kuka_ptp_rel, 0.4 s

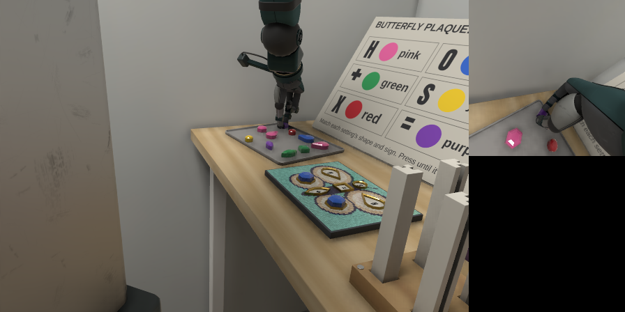R joints 5 96 65 -19 9, 659 -29 20, 3 10 -99, 98 -21 0, 4, tips 15 33 124, 15 62 125, 6 43 69. Torso joints 940. Base. Camera -175 -226 262, 87 33 -37, 37 -93 3

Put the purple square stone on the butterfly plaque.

PTP_REL {A1 -0.04, A2 -0.68, A3 0.82, A4 -0.15, A5 0.03}
GRIP(0.0)
SET_thumb({thumb_x 1.0, thumb_y 0.3, thumb_z -0.6})
SET_middle({middle_x 0.1, middle_y 0.2, middle_z -3.6})
